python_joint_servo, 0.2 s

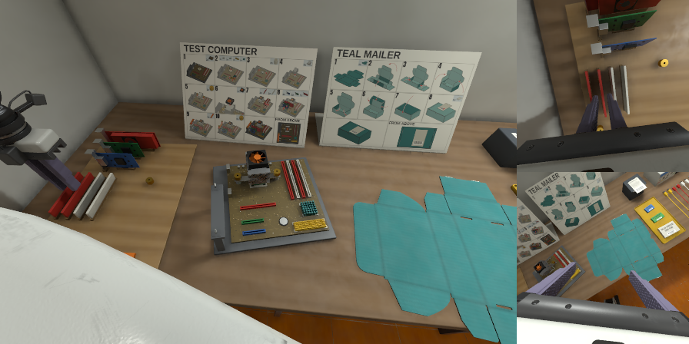R joints 120 56 -69 126 -72 107 -85, 369 -219 389, 42 3 -91, -34 -92 -19, 128. L joints 106 110 -110 98 83 -86 11, 256 614 75, 0 0 -100, 37 -93 0, 21. Torso joints 385. Base. Camera 141 31 529, 59 26 -77, 40 -92 0
right.servo_j([2.088, 0.985, -1.200, 2.191, -1.260, 1.870, -1.476])
right.gripper.move(0.128)
left.servo_j([1.859, 1.922, -1.928, 1.715, 1.457, -1.503, 0.192])
left.gripper.move(0.021)
torso.move(0.385)
base.move(0.000, 0.000, 0.000)

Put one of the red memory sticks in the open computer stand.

right.servo_j([2.089, 0.984, -1.201, 2.190, -1.260, 1.870, -1.476])
left.servo_j([1.868, 1.914, -1.977, 1.690, 1.457, -1.456, 0.176])
